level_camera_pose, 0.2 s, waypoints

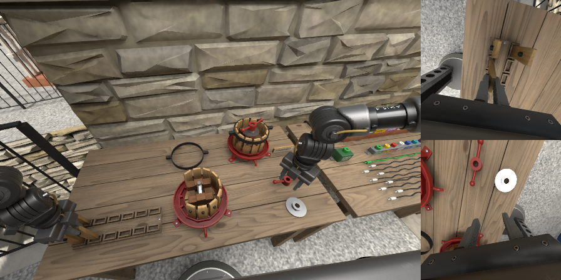R 307 563 308, -1 100 -1, 65 0 -76, 50. L -467 618 155, 0 100 0, -16 0 99, 11. Base. Camera 775, 0 73 69, 100 0 0
R577641327499600499565500424050 L383655289500600500484500599011 B500500500

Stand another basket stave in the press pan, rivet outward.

L403645301500600500533500595000
